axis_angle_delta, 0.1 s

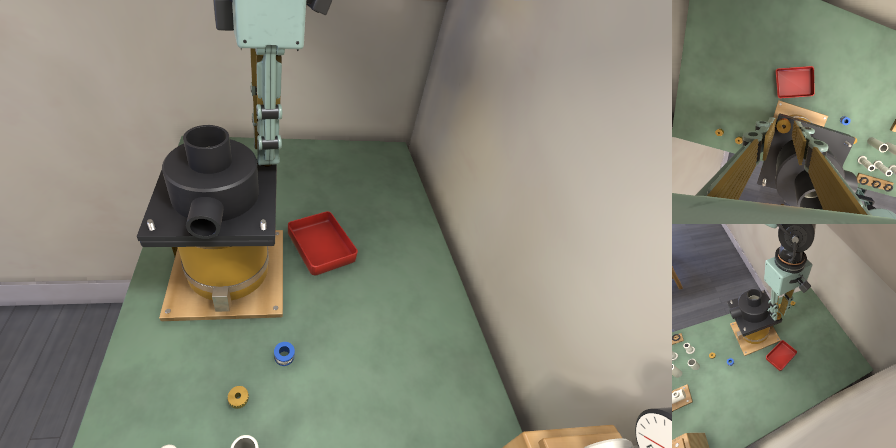R 779 -556 238, -2 2 -100, -99 -17 2, 35. Camera 250 -584 581, 70 -14 -70, -10 -99 9

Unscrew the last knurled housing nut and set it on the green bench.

position: 0.0 0.0 -0.9; rotation: -0.03 0.02 -1.00 13.0; gripper: 0.0
